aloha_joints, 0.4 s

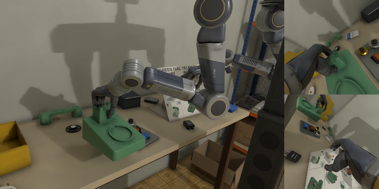R joints -51 -26 31 124 45 -54 -52, 330 -41 192, 30 20 -93, 36 88 30, 63, tips 14 7 125, 24 85 125, 6 86 126, -9 40 66, -21 39 59. L joints 33 -5 35 112 42 -78 -57, 315 454 171, 19 8 -98, -97 -14 -20, 43, tips 16 -17 124, 24 -76 125, 6 -76 125, -10 -43 56, -22 -42 51. Torso joints 719. Base. Camera -301 748 489, 75 -57 -34, -59 -81 5
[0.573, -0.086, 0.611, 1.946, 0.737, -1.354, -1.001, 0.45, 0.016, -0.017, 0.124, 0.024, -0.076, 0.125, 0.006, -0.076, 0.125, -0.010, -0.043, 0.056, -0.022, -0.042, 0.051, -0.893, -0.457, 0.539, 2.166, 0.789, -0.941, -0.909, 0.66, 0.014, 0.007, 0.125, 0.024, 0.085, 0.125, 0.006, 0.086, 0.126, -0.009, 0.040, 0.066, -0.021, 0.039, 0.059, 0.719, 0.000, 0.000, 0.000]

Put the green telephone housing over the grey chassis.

[0.517, -0.150, 0.530, 2.022, 0.683, -1.285, -0.871, 0.30, 0.018, -0.051, 0.113, 0.022, -0.058, 0.122, 0.006, -0.059, 0.120, -0.010, -0.042, 0.056, -0.022, -0.042, 0.050, -0.892, -0.458, 0.540, 2.166, 0.791, -0.940, -0.911, 0.66, 0.015, 0.007, 0.125, 0.024, 0.086, 0.125, 0.006, 0.086, 0.126, -0.010, 0.040, 0.066, -0.021, 0.040, 0.060, 0.720, 0.000, 0.000, 0.000]
